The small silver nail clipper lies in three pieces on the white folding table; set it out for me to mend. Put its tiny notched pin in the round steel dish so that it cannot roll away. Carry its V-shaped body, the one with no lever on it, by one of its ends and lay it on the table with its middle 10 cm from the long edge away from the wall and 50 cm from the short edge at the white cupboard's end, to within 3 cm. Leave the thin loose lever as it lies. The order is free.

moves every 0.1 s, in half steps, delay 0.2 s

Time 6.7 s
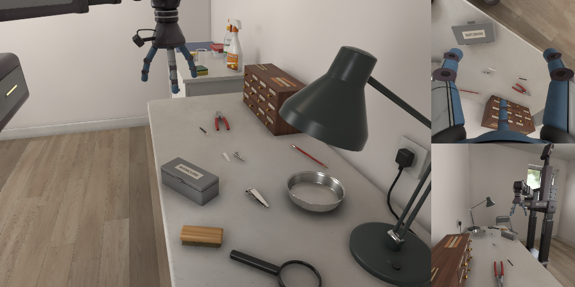C529 R470570458500600500477500597142t500418647i571541647m429541647e457508436

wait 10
R502500499504502499500t500506500i495497500m505497500
R504500501505504496500t500512500i490494500m510494500
R510498499512506492500t500511500i490494500m510494500
R515498499517510488500t500509499i491495499m509495499
R519494500525514486500t500506500i491495500m509495500
R523490499530516484500t500505500i490495500m510495500
R525484500534518483500t500506500i490494500m510494500
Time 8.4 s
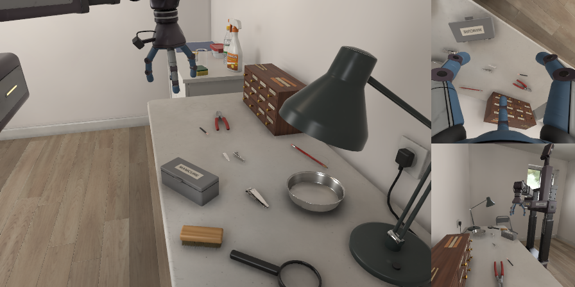C529 R472569458505600508481493598118t500432647i558533647m442533647e456508431

R527478500536518482500t500507500i490494500m510494500
R528474501536518482500t500508500i490494500m510494500
R530468501538518481500t500508500i490494499m510494499
R532464500539520483500t500508500i490494495m510494495
R534460500538522488500t500508500i490494491m510494491
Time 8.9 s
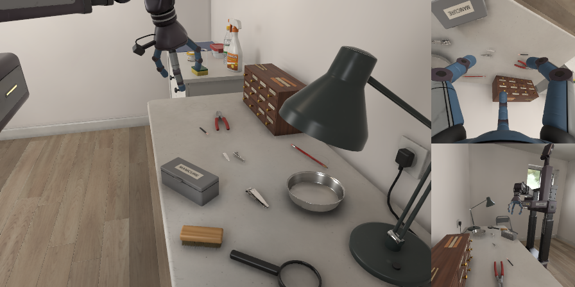C529 R478565459521593531492470595089t500443647i543525647m457525647e452508417

R537460503539522490500t500508500i489494487m511494487
R541458503537524492500t500511496i490494491m510494491
R547460504536526495500t500512492i491495495m509495495
R554462505534528500500t500512488i497498498m503498498
R561470507532532507500t500512490i496498499m504498499
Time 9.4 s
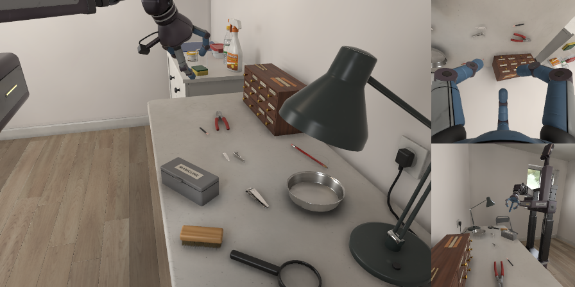C529 R486556460535578551504444583053t500457645i526515634m474515634e451508407

R568480509527534512500t500510494
R570486509524536515500t500507497
R570490509523536518500t500505499
R570494509521534518500t500497502i495497498m505497498
R568496509519534519500t500493501i499499500m501499500
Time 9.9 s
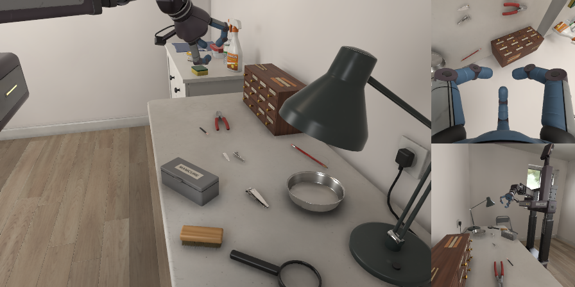C529 R501551462544569557527429565035t500474633i521513632m479513632e459508408

R564498509518530517500t500500499
R559498508516528516500t500505499i502501501m498501501
R551498507513524515500t500506499
R544498507511522513500
R535500505510518511500
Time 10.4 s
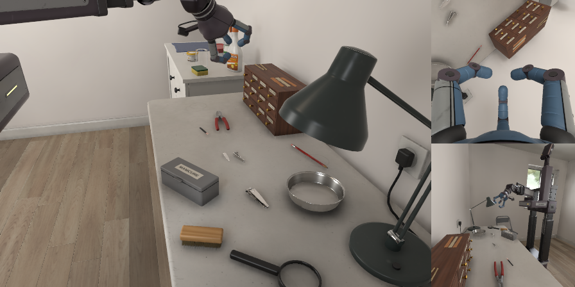C529 R515550464548567556551426545033t500474633i520512632m480512632e470508412

R528500503509514508500
R520500502506510506500
R513500502503506503500
R506500500501504502500
hold
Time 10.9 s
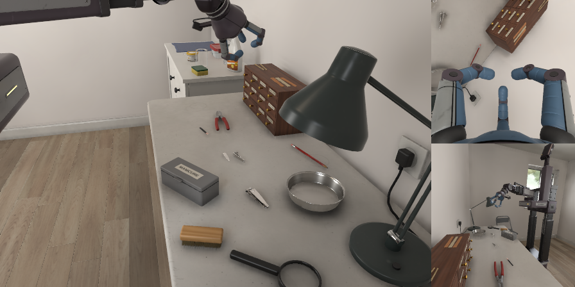C529 R522550465550567555561428533032t500476633i521512632m479512632e475508413

hold
R500498500
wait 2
R500504500
R500512500e502510499
R500522500e502522499
R500534500e502534499
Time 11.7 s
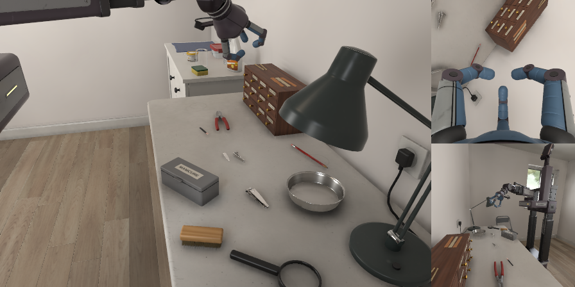C529 R523550465550568554561428533032t500476633i521512632m479512632e475509414

R500544500e500544500
R500552500e503550501
R500560500e503554503
R500566500e506554504
R500566500e505554503
